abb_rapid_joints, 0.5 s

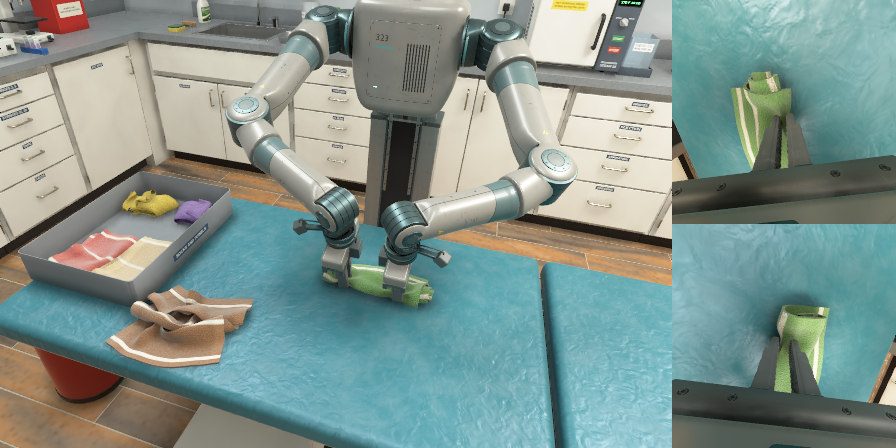R joints 71 10 -92 70 91 -88 -30, 579 -5 24, -32 0 -95, -95 0 32, 17. L joints 64 23 -78 77 81 -97 -37, 587 127 24, -31 0 -95, 95 -1 -31, 9. Torso joints 696. Base. Camera 1355 207 724, -79 -24 -56, -31 95 3
T_ROB_R: MoveAbsJ [71.5,10.0,-92.1,69.9,90.7,-87.8,-30.3], vmax, fine, tool0;
T_ROB_R: g_MoveTo 16.5;
T_ROB_L: MoveAbsJ [64.2,22.8,-78.5,77.3,81.2,-96.6,-37.4], vmax, fine, tool0;
T_ROB_L: g_MoveTo 8.6;
Set_torso [695.9];
Set_base [0.0,0.0,0.0];

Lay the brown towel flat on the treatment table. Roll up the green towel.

T_ROB_R: MoveAbsJ [71.3,10.1,-92.4,70.3,90.0,-87.3,-29.9], vmax, fine, tool0;
T_ROB_R: g_MoveTo 11.5;
T_ROB_L: MoveAbsJ [64.0,23.0,-78.6,77.2,81.2,-96.4,-37.5], vmax, fine, tool0;
T_ROB_L: g_MoveTo 5.6;
Set_base [0.0,-0.2,0.0];
